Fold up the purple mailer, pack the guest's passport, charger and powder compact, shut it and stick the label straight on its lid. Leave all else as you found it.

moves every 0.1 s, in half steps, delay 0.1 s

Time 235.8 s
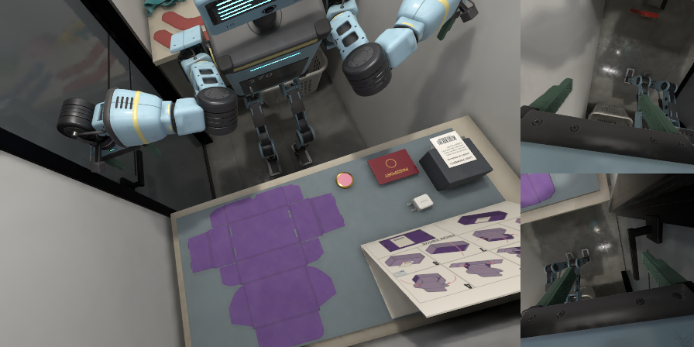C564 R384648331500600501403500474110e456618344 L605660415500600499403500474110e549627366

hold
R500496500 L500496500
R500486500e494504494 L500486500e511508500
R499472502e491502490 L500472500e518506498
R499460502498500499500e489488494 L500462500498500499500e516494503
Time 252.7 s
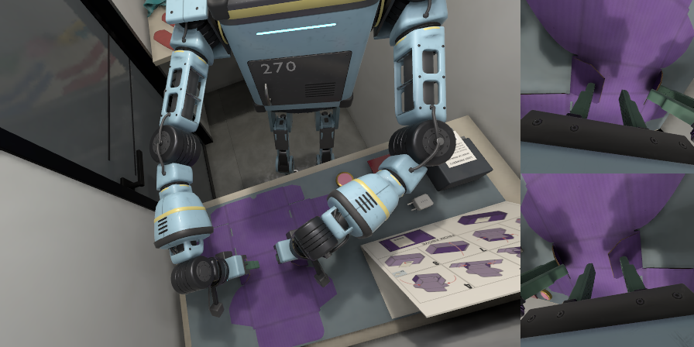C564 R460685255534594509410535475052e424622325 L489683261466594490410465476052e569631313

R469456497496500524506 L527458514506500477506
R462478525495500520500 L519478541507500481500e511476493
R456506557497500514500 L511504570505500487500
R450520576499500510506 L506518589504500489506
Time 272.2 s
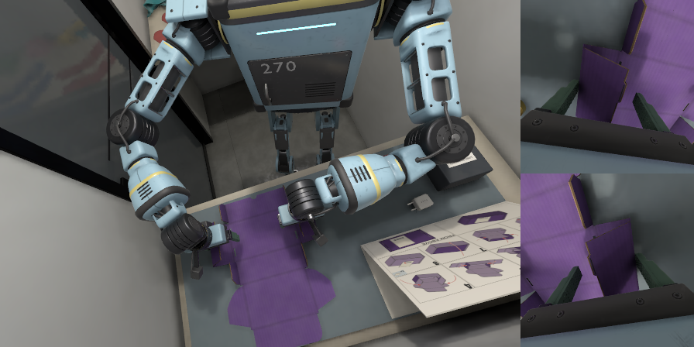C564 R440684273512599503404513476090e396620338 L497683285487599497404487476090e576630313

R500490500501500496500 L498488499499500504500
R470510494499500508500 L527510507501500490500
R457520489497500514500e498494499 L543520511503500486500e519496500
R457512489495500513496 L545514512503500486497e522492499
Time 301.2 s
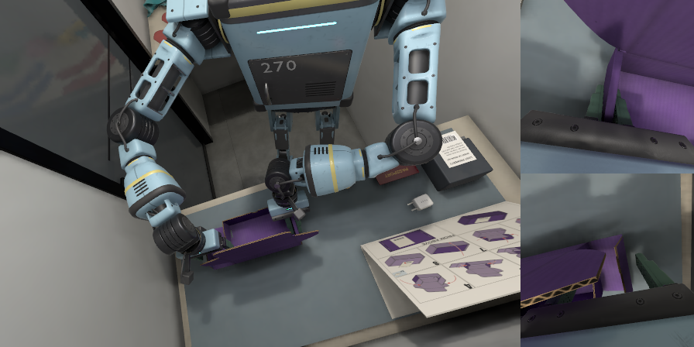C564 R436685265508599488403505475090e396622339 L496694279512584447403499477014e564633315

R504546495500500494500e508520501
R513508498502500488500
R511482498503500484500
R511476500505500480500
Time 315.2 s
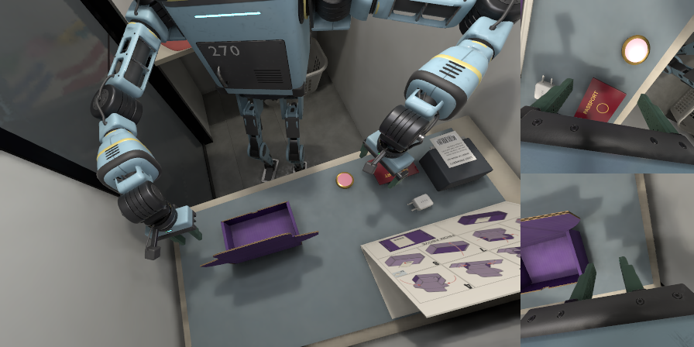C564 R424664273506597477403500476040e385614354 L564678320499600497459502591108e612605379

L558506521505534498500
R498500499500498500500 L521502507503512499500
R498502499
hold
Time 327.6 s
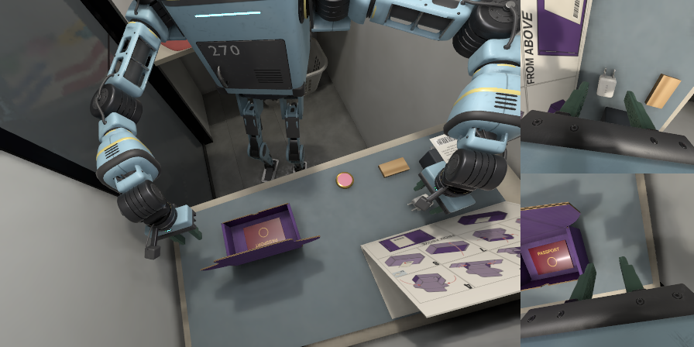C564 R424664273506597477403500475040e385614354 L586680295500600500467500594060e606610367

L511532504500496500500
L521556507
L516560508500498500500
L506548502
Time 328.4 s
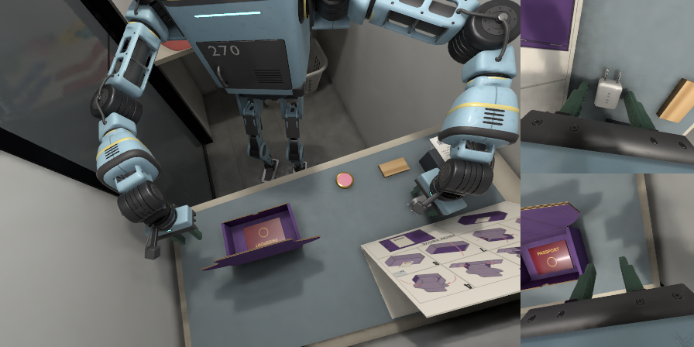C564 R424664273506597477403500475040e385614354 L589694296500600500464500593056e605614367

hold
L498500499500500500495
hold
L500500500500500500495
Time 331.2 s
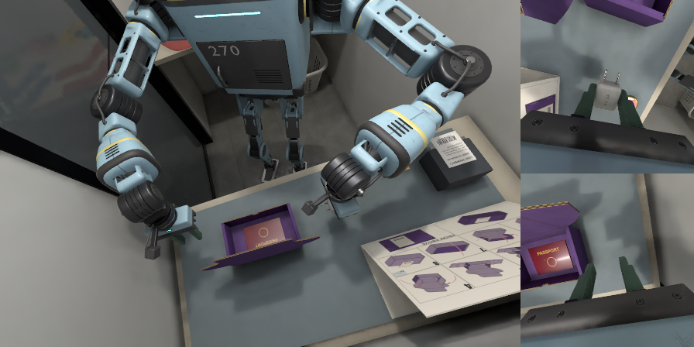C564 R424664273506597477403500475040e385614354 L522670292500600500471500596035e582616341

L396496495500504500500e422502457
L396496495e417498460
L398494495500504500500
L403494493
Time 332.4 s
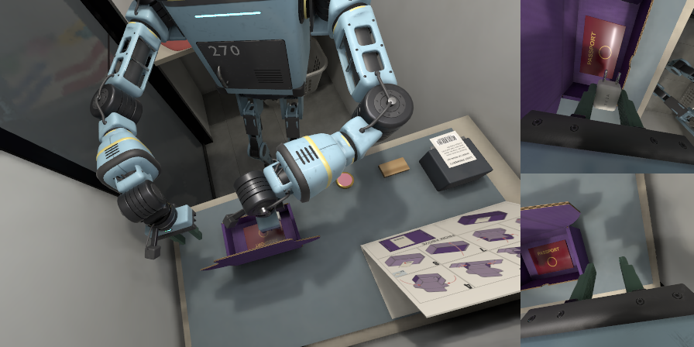C564 R424664273506597477403500475040e385614354 L480668285500600499475501597035e546617326

L505558480
L501562490
L503566499
L500562500
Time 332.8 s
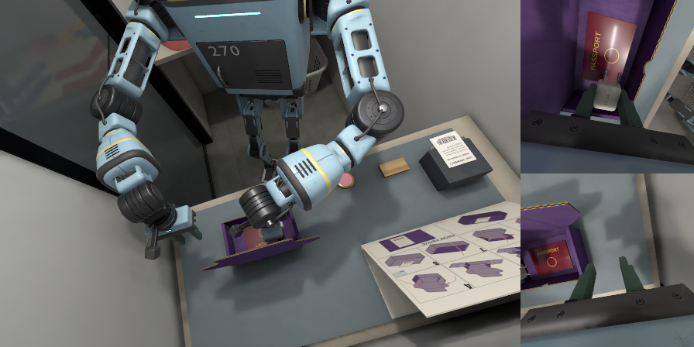C564 R424664273506597477403500475040e385614354 L481680282501600501476499597035e543621326

L500552500499500502500e494518504
L500538500
L500522500
L500516500500500500514
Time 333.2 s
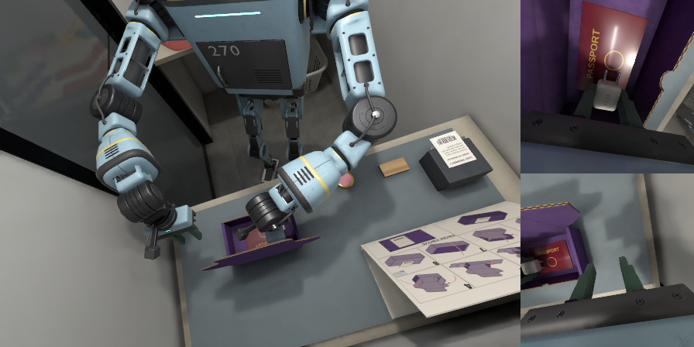C564 R424664273506597477403500475040e385614354 L481691282500600500476500597035e542627328

L500508500
hold
hold
hold
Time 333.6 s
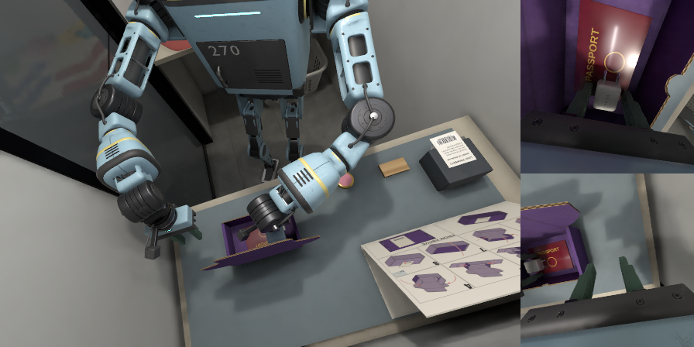C564 R424664273506597477403500475040e385614354 L481693282500600500476500597049e542627328

hold
L500486500
L500468500
L501444498
L502428501
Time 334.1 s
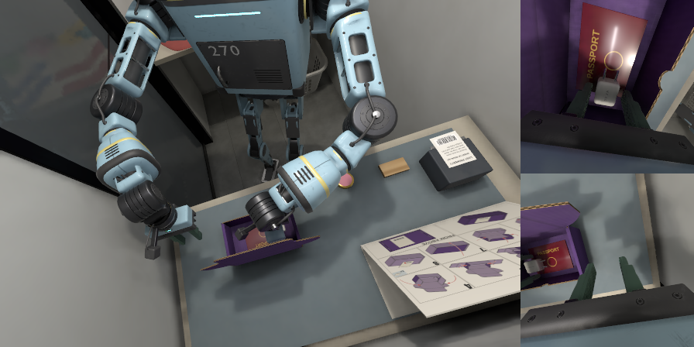C564 R424664273506597477403500475040e385614354 L481688282500600500476500597049e542626328

L501414503
L498414512
L492434533e513468494
L494460553501500498506
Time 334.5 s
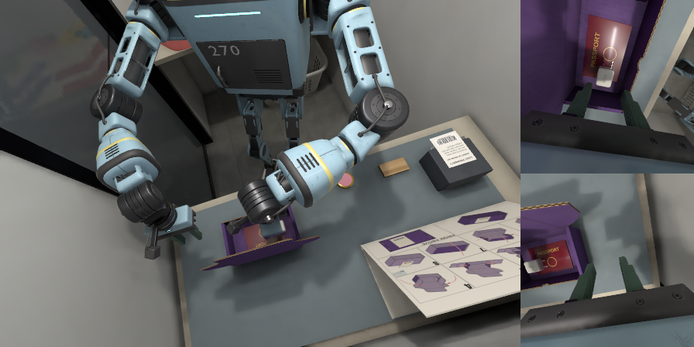C564 R424664273506597477403500475040e385614354 L481670284500600500476500597049e545619326

L527490554
L565510544502500501506
L587524537
L587524537500500500506
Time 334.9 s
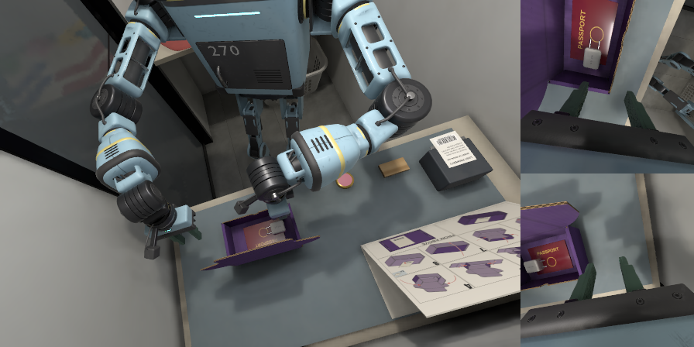C564 R424664273506597477403500475040e385614354 L492670296500600500476500597061e560618330

L586522539
L584522538500500500506
L585522536
L587522537503500499506e576492548
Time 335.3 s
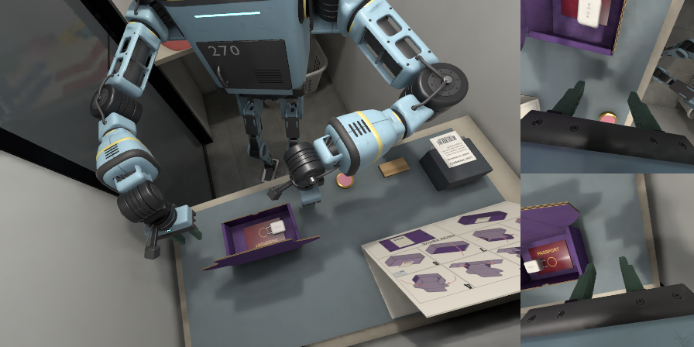C564 R424664273506597477403500475040e385614354 L508674303500600500476500597073e574619337

L587522537e573488551
L584522538500500500505e571488557
L584522538
L578520536
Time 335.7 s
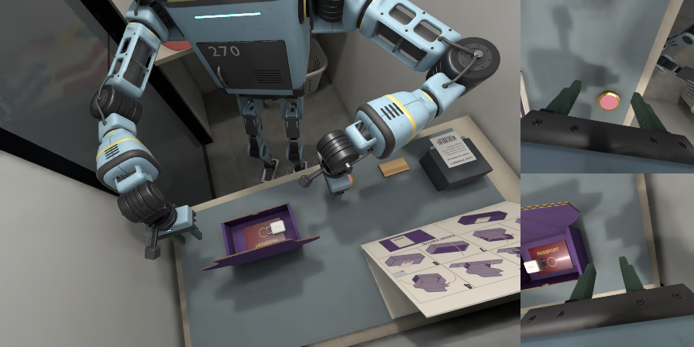C564 R424664273506597477403500475040e384614354 L529680312500600500476500597084e594617352

L550512522
hold
hold
hold
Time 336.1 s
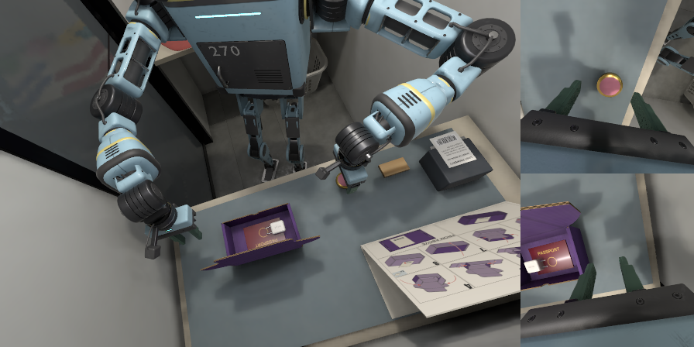C564 R424664273506597477403500475040e384614354 L535681315500600500476500597084e599615357

L500500500
hold
L507518505
L514548514
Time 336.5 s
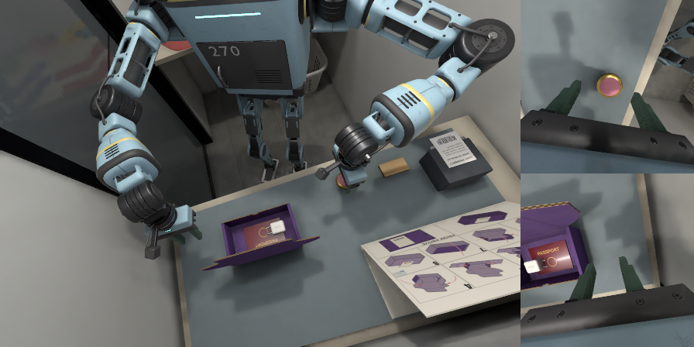C564 R424664273506597477403500475040e384614354 L535682315500600500476500597084e599616357

L515562516
L507554509
L502538501
L500522500
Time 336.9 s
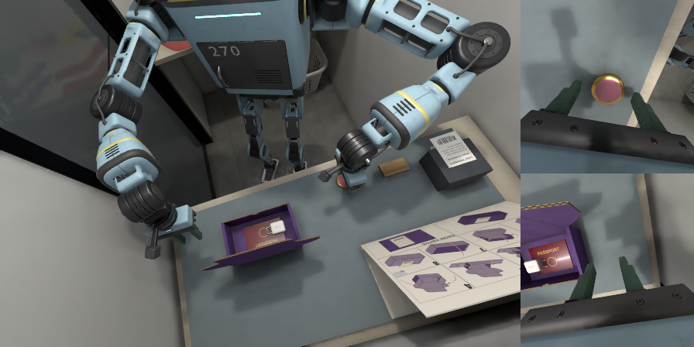C564 R424664273506597477403500475040e384614354 L537693318500600500476500597084e599619359

L500512500500500500495
L500506500
L500504500500498500495
hold
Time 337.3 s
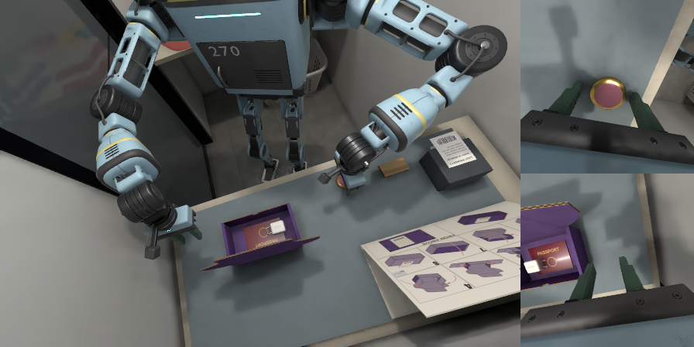C564 R424664273506597477403500475040e384614354 L537696318500600500476500597074e599620359

L500500500500500500495
hold
L500500500500500500495
hold
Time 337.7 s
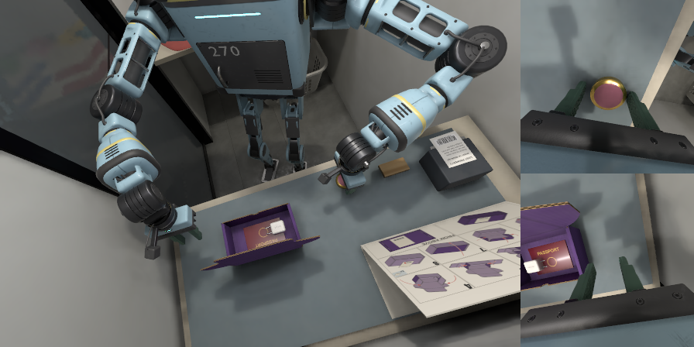C564 R424664273506597477403500475040e384614354 L537696318500600500476500597064e599620359

L500500500500500500495
hold
L500500500500500500495
hold
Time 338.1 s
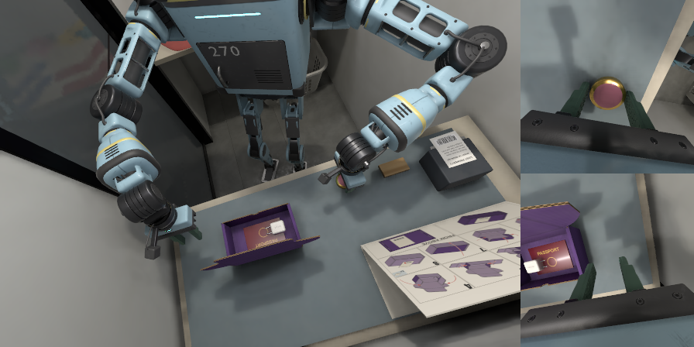C564 R424664273506597477403500475040e384614354 L537696318500600500476500597055e599620359

L500486500500500500496
L500448500
L497414497500500500496
L487408495
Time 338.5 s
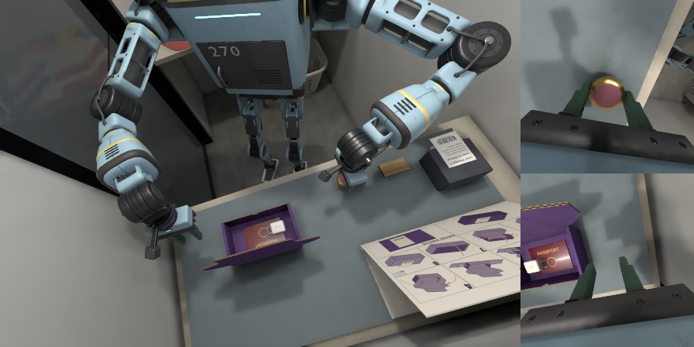C564 R424664273506597477403500475040e384614354 L537686317500600500476500597055e600617359

L474424491
L447450477e465494456
L423474466e442504435
L410488462
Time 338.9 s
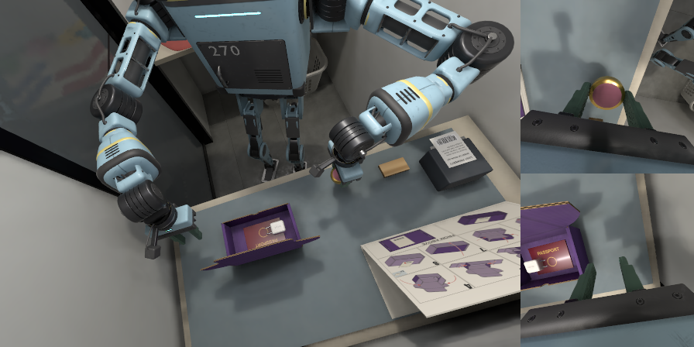C564 R424664273506597477403500475040e384614354 L526674313500600500476500597055e593615351

L405494464
L403490461
L403492461
L403494461
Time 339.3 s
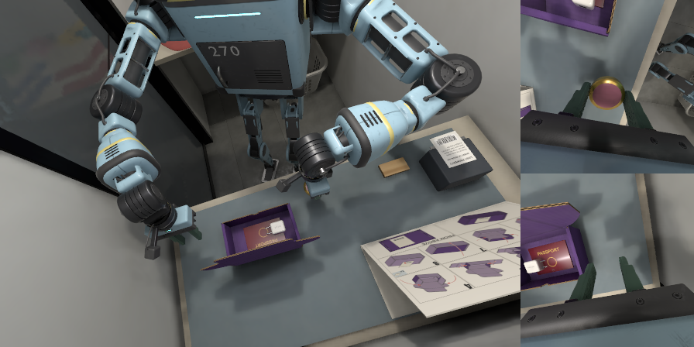C564 R424664273506597477403500475040e384614354 L506672305500600501476499597055e575618337

L403494461
L406492460
L405492462e403492468
L403492461
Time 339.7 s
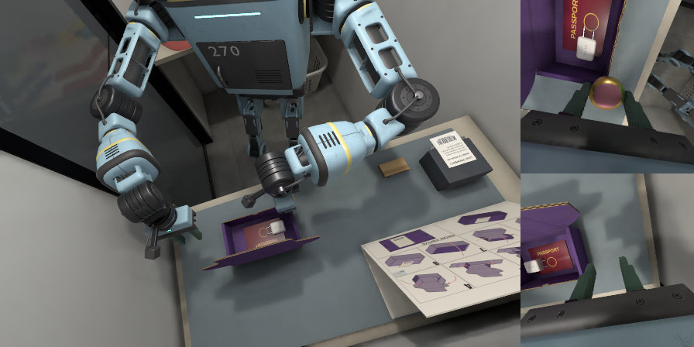C564 R424664273506597477403500475040e384614354 L488671297500600501476499597055e560619330

L404492460
L406496460
L414494457
L437498444
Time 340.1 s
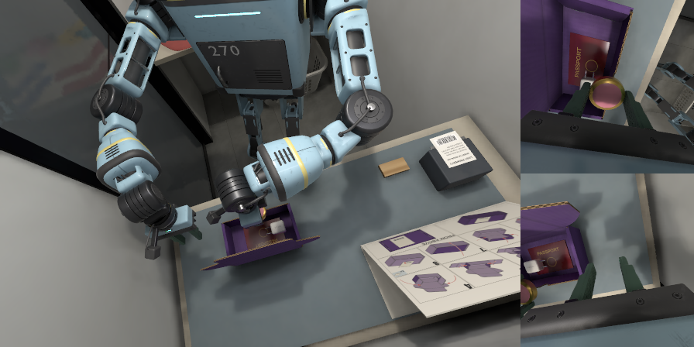C564 R424664273506597477403500475040e385614354 L465669287500600501476499597055e531617325

L461502442
L485502465
L498500489
hold
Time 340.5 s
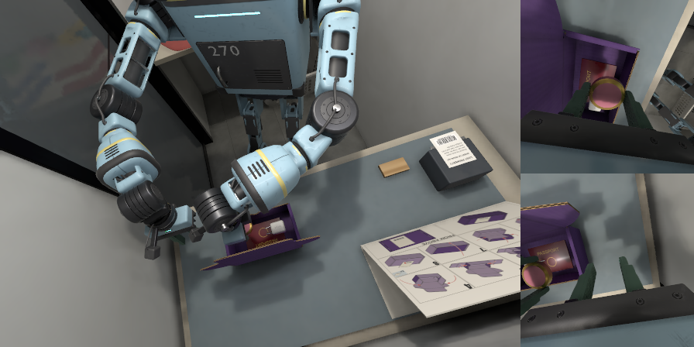C564 R424664273506597477403500475040e385614354 L459669279500600501476500597055e521615325

hold
hold
L503520486
L507540475
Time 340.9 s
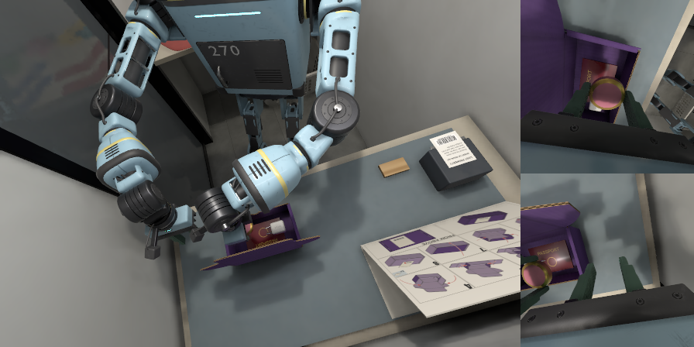C564 R424664273506597477403500475040e385614354 L460671278500600500476500597055e521616326

L505558480
L501564492
L501566498500500500500
L500562500
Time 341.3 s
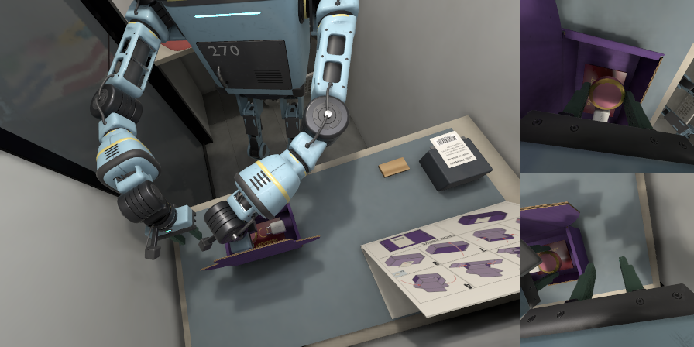C564 R424664273506597477403500475040e385614354 L461684275500600501476499597055e517622328

L500550500
L500538500
L500524500
L499516502500500500512
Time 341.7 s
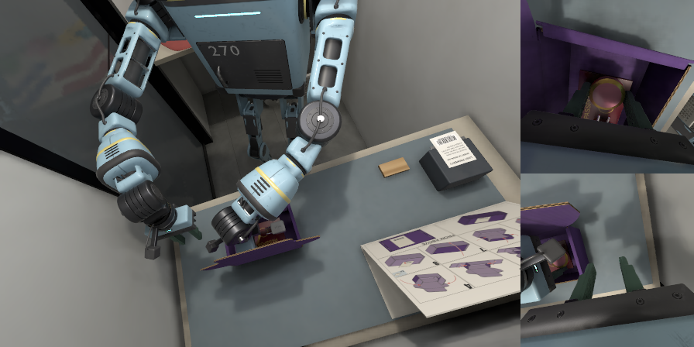C564 R424664273506597477403500475040e385614354 L461693275500600501476499597055e514626329

L500506500
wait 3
L500500500
hold
hold
L500486500e506486494
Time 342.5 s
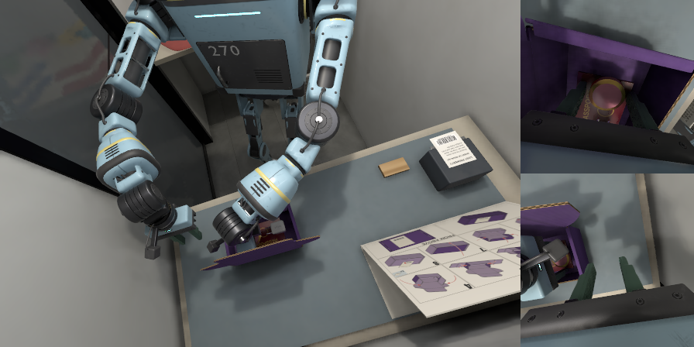C564 R424664273506597477403500475040e385614354 L461694275500600501476499597067e514626330

R502498501500496500500 L500470500
R505492504498476499500 L501444498
R511486506498454499496 L500426500
R514482507500442500500 L499414504
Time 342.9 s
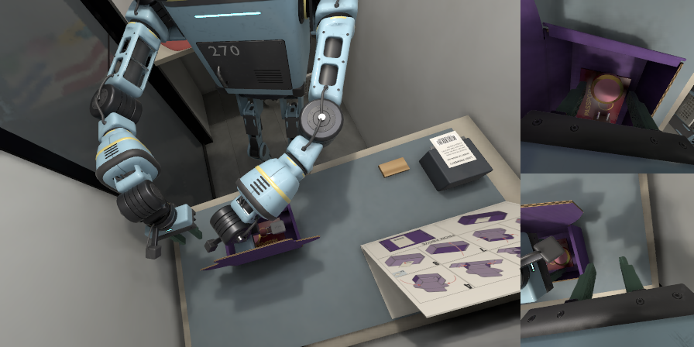C564 R425663273508597477405500468040e384614354 L461687275500600500476500597067e516623328

R514482507500440500494 L500414511500500500496
R514482507499442497500 L508426531499500502500
R514482509499442497495e506484496 L521442550501500504496
R516480510500440500500e511482493 L548456549499500508496e600492493
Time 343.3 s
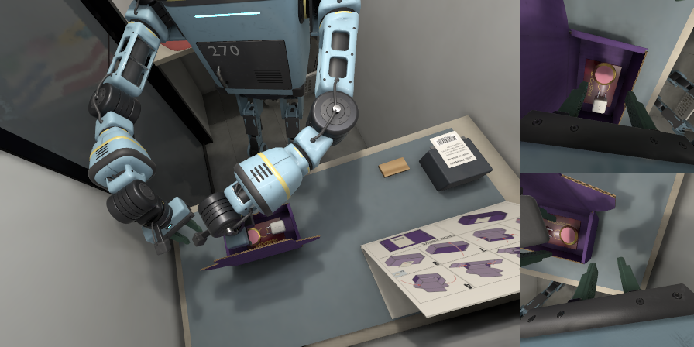C564 R428659275519597484432501427032e385612354 L462668280499600500476500597060e527615325

R514480509500440500500e518484491 L572462536499500515496e619494500
R514486509500440500500 L587466529498500516496
R512480508498440499496 L591464526498500516496
R513482511498442499500 L591466526498500516496
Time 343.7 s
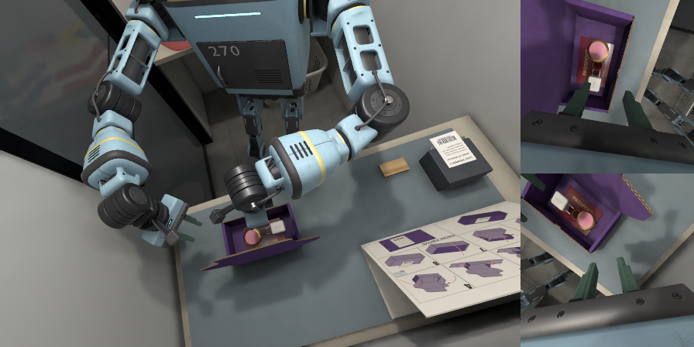C564 R431655277524597494471501404028e389609352 L477660288489599498476500597052e553615327

R511482510500442500500 L590466528499500515496
R511482510500440500500 L591466526499500515496
R511484510499444497500 L585468524499500515496
R506492506501466498500 L553480517499500510496
